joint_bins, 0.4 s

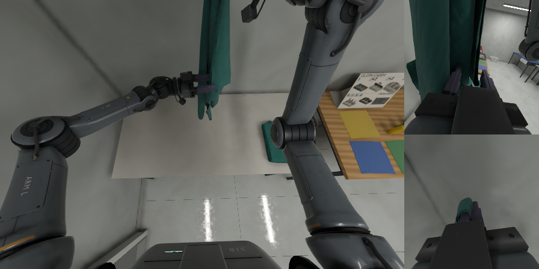R joints 66 5 -9 96 -53 -57 58, 687 -70 990, 91 42 -4, 42 -91 0, 7. L joints 79 30 -104 76 18 38 84, 616 -50 646, 10 -99 0, -99 -10 0, 46. Torso joints 778. Base. Camera 216 -2 1086, 36 -1 -93, -3 -100 0

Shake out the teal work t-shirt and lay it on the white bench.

128 128 128 128 128 128 128 12 128 130 127 135 128 124 126 86 128 128 128 128
